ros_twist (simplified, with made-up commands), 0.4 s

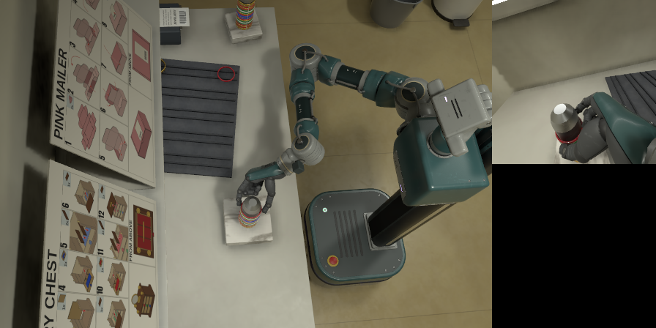R 524 56 149, 27 71 -65, 94 -35 0, 38, tips 16 10 125, 15 83 126, 6 44 67, -10 42 60, -21 40 54. Base. Camera 687 458 1514, -11 -36 -93, -99 10 8

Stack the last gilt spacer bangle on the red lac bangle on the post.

twist: {linear: {x: -0.018, y: -0.093, z: 0.018}, angular: {x: 0.00, y: 0.00, z: 0.00}}
gripper: {position: 0.051}
thumb: {thumb_x: 0.000, thumb_y: -0.023, thumb_z: 0.000}
index: {index_x: 0.000, index_y: 0.021, index_z: 0.000}
middle: {middle_x: 0.000, middle_y: 0.000, middle_z: 0.010}
ring: {ring_x: 0.000, ring_y: -0.002, ring_z: 0.006}
little: {little_x: -0.001, little_y: 0.000, little_z: 0.005}
cmd_vel: {linear: {x: 0.000, y: 0.000}, angular: {z: 0.000}}
